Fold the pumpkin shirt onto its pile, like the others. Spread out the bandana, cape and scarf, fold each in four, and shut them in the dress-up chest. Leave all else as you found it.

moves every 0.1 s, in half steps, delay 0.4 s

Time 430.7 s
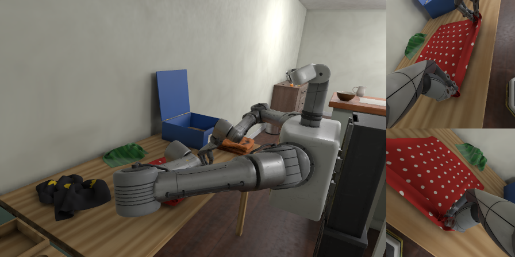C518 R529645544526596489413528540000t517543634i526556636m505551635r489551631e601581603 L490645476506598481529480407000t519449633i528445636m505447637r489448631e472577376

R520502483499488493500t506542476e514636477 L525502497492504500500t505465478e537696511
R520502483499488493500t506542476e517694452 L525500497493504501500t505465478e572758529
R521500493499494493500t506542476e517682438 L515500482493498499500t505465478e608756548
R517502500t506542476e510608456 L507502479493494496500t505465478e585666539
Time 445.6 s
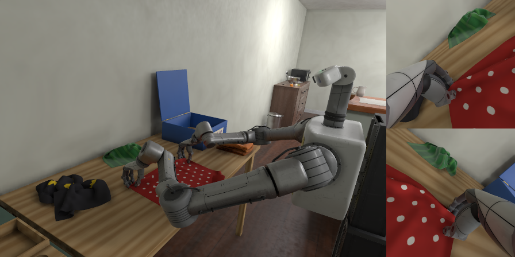C518 R497654586501600499421501562036t514524635i525576636m506576635r488576631e604611591 L441654511499600500584501446005t518457631i524437634m507434634r489435631e496612414

Li500500501m500501500r500501500
L501500499r500501500
Lt499500500r500501500
Rt500502500i500499500r500499500 Lt500499500i500501500m500501500r500501500
R500498500t501505500i500495500m500496500r500495500 Lt501487496i499507498m500504499r500501500
R499498501t501506500i500494500 Lt503473489i498514494m500508497
R499500501t501506500i500494500m500495500r500495500 Lt504464480i497520490m499511495r500501500
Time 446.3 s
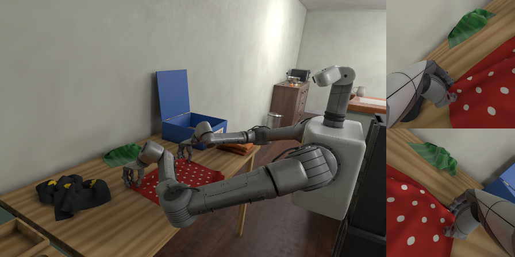C518 R497654586501600499421501562035t514525635i525576636m506576635r488576632e604611591 L441654511499600500584501446010t516462634i524437635m506435635r489439631e496612414

Rt501505500i500494500m500495500r500494500 Lt504468482i498519491m499510496r500502500
R500500500t501505500i500494500m500495500 Lt503469482
R499500501t501505500i500494500m500495500r500494500 Lt503470483
R499500501t501505500i500493500m500495500r500494500 Lt503470483m501508496
R499500501t501505500i500493500m500495500r500494500 Lt503470483i503521491r500501500
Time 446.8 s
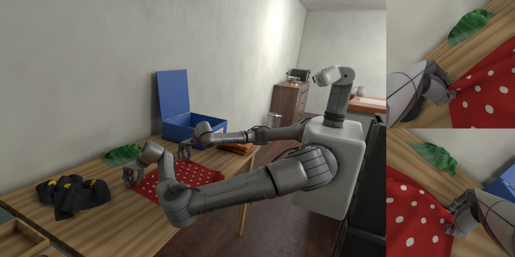C518 R496654586501600499421501562024t515531635i525571636m506572635r488571632e603611591 L441654511499600500584501446000t518454631i522440634m506439633r489440631e496612414

Rt501505500i500493499m500495500r500494500 Lt503469483m500509496
Rt501505500i500493499m500495500r500494500 Lt503470483i500522490
Rt501505500i500493500m500495500r500494500 Lt503470483i492520491m499512495r500502500
Rm500494499r500494500 Lt503470483m500513495
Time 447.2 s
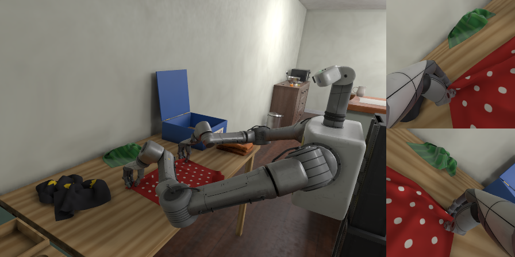C518 R496654586501600499421501562011t516538635i525564636m506565635r488564632e603611591 L441654511499600500584501446000t518453631i518439634m506440633r489442631e496612414

R501500499t501503499i499493499m500494500r500495499 Lt503470483i494521490
Ri499498499m500493499 Lt503470483r500501500
Rt502519494i497492497m500495497 Lt503470483i492520490m499513494r500501500
Rt505536486i496485493m499492495 Lt503470483i492521490
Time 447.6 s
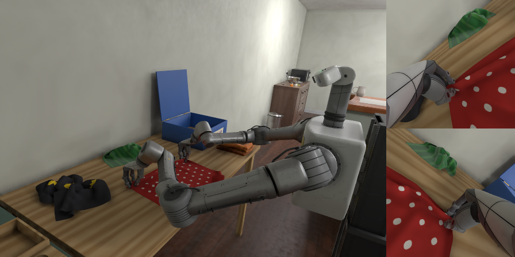C518 R496654587501600499421501562004t517539636i526557636m506561636r488556632e603611590 L441654511499600500584501446000t519451630i527440634m506439634r489443632e496612414

Rt507550474i494478488m499488492 Lt503470482i493522489r500501500
Rt507550473m499486492 Lt503470482i493523489
Rt507548474 Lt503470482
Rt507546474 Lt503470482
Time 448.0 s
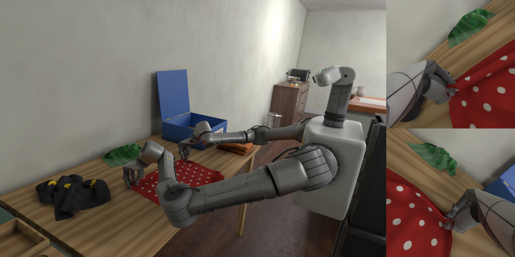C518 R496653587501600499421501562002t516537636i524553635m507558636r488552631e603611590 L441654511499600500584501446000t519450631i528440635m507439635r489445632e496612414

Rt507546474i492475487 Lt503470482
R501492499t507546474 L503494497t503470482
R503480497500498500500t507546474 L504480496499500499500t503470482
R504464493t507545474 L510464493t503470482m498514494
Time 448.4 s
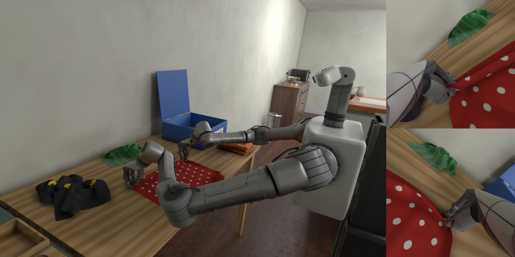C518 R496654587501600499421501562000t517542635i527555636m508558635r488551631e603611590 L441654511499600500584501446000t519450631i528440635m508439635r489445632e496611414

R508450491499496499500t506545474 L514450491500500497500t503470482
R511440489t506545474 L518440487499500496500t504470482
R511438489499496499500t506545474 L520436486497500494500t504469482
R513436487497496497500t506545474 L521436484497500494500t504469482i493524489
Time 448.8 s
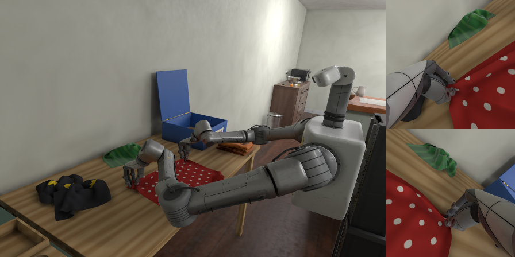C518 R496651586501600499421501561000t517543635i526556636m508558635r488551631e603610591 L441652510500600499584500446000t519450631i528440635m507439635r489445632e496611414

R517438486499494496500t506545474 L523436483497502494500t504469482r500501500
R520438486499494496500t506545474e499462513 L527436481496502496500t504469482m500514493
R521438484497492494500t506545474 L531438480496502496500t504469482i494526488
R525440483497492494500t506545474 L532440479497502494500t504469481i494526487e490466487
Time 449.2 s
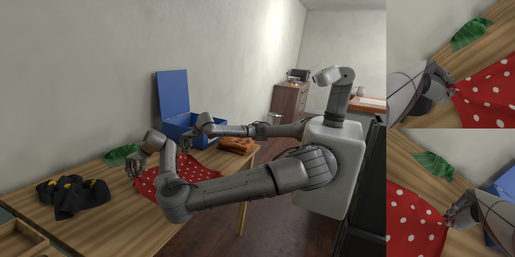C518 R498639584502600498419503559000t517543635i526556636m508558635r488551631e603606593 L445640508502600499584497446000t519450631i528440635m506439636r489445632e494606412

R525442480496494496500t506545474 L532442476497502494500t504469481i494527487m499515493r500501500
R525442480496494496500t506545474 L534440474497502494500t504468481
R528442480497494494500t506545474 L537440477497502494500t504468481
R530442479497494494500t506545474 L537442477497502494500t504468481
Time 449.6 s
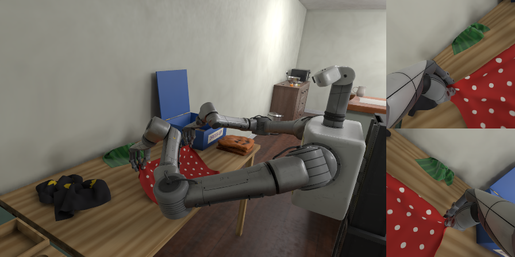C518 R502627581505600497417506555000t517543635i526556636m508558635r488551631e603598596 L451627504505600497583494445000t519450631i526439636m507440636r489446632e492600409

R531444477497494494500t506545474 L538444476496502496500t504468481
R531444477497492494500t506545474 L538444476496502496500t504468481
R532444479497492494500t506545474 L538442476496500493500t504468481
R531444480497494494500t506545474 L538444476496502493500t504468481
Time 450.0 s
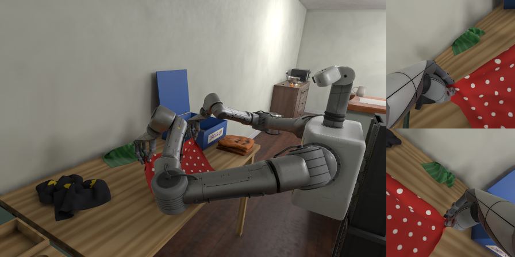C518 R507615577508600495415509551000t517543635i526556636m508558635r488551631e604592598 L458615499508600495582491444000t519450631i526439636m507440636r489447632e490594405

R532446479496494493500t506545474e501456507 L538444476496502493500t504468481e496458490
R532446476496494493500t506545474e507438510 L538446476494502492500t504468481e494434486
R534446477497496492500t506545474e511430508 L539446474494502492500t504468481e496416473
R537446477494496492500t506545474e513430507 L542446474494502492500t504468481e497424477
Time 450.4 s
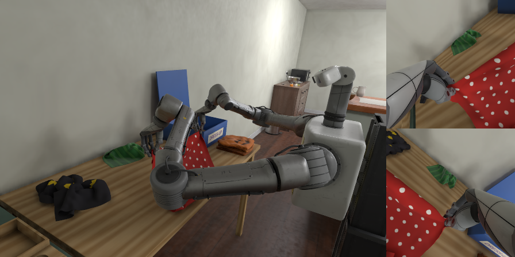C518 R514604573512599494413513547000t517543635i526556636m508558635r488551631e605586599 L466604494511599493582487444000t519450631i526439636m507440636r489447632e489588402

R537448477494494492500t506545474e514434506 L542444474494504492500t504468481e504428479
R537448477496494493500t506545474e517430503 L541446476494504492500t504468481e506432483
R537448477497496492500t506545474e511440500 L539448474494502492500t504468481e507442487
R538446476494496492500t506545474e511440497 L541446476494502492500t504468481e510436484
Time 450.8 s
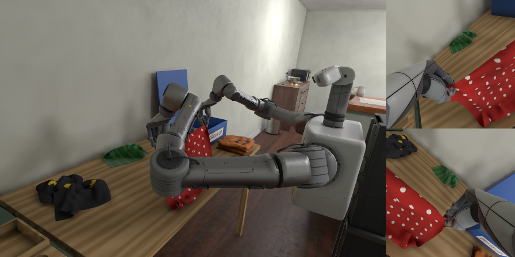C518 R521593568517598492412519543000t517543635i526556636m508558635r488551631e607574601 L474593489515598489580481443000t519449631i527438636m508440636r489447632e489576398

R538448476494494492500t506545474e514442497 L541446476494502492500t504468481e511442486
R538446479497494492500t506545474e511446494 L541446476494502492500t504468481e513442487
R537446477497494492500t506545474e514442491 L539446477494504492500t504468481e513444493
R535446479496496490500t506545474e513444490 L538444479494504492500t504468481e517438491
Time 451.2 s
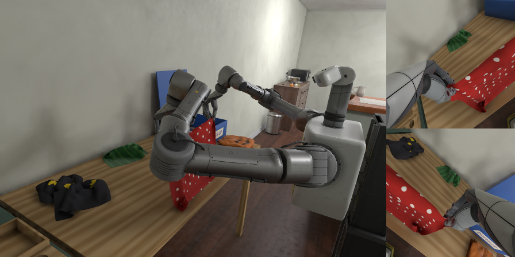C518 R529582563523597491411525539000t517543635i526556636m508558635r488551631e611560602 L482583484520597485578475442000t519449631i527438636m508439636r489447632e490562393

R535444479494496489500t506545474e510448487 L537444480494504492500t504468481e518438493
R534446480494496489500t506545474e510448487 L534446480494502492500t504468481e514452500
R530450481496498490500t506545474e507454487 L531450483494502492500t504468481e513460504
R525458486496498493500t506545474e507462487 L525458486494502492500t504468481e516458501
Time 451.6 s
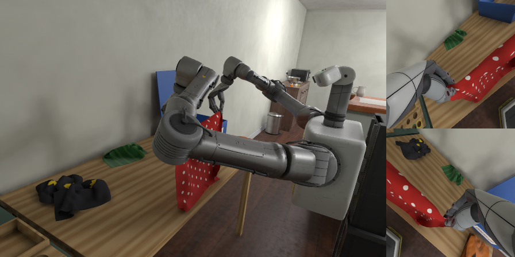C518 R537572558529595489412531535000t517543635i526556636m508558635r488551631e615548601 L491572479525595480575469441000t519449631i527438636m508439636r489447632e492549390

R520468489497498494500t506545474e510464487 L520466489494502494500t504468481e513466501
R514480491t506545474e507474490 L513478493497502497500t504468481e506482503
R507490496t506545474 Lt504468481
Rt506545474 L501498499t504468481
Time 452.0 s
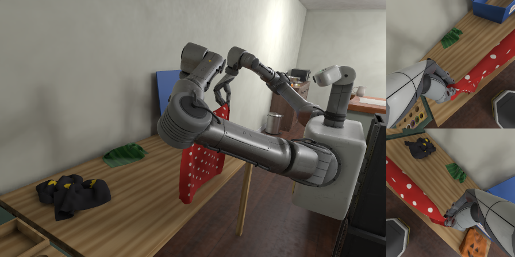C518 R543561554536592487413538532000t517543635i526556636m508558635r488551631e618537599 L497561475530592476572462441000t519449631i527438636m508439636r489447632e496537388

Rt506545474 Lt504468481
Rt506545474 Lt504468481
Rt506545474 Lt504468481
Rt506545474 Lt504468481
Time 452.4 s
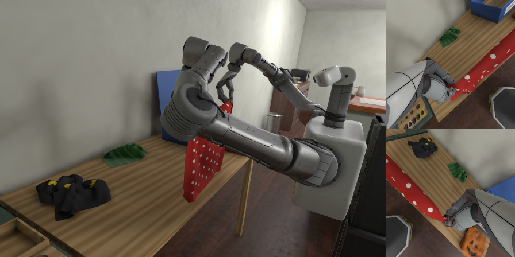C518 R546558553538592486414540531000t517543635i526556636m508558635r488551631e620531597 L499558474531591474570460441000t519449631i527438636m508439636r489447632e498532388

R499504501t506545474 L499504501t504468481
R492512506t506545474 L493514504t504468481
R483524511501500501500t506545474 L483524509501500501500t504468481
R477530514501500504500t506545474 L477530511503500503500t504468481
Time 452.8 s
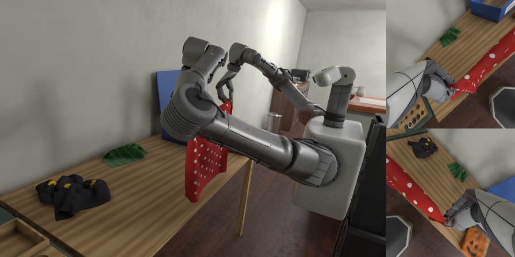C518 R545558553538592486414540531000t517543635i526556636m508558635r488551631e620531597 L499558474531591474570460441000t519449631i527438636m508439636r489447632e498532388

R473536516503500506500t506545474 L475536514504500504500t504468481
R470540519503500506500t506545474 L473540516504500507500t504468481
R469542520501502507500t506545474 L469542517504498507500t504468481
R469542520503502508500t506545474 L468542519506496506500t504468481
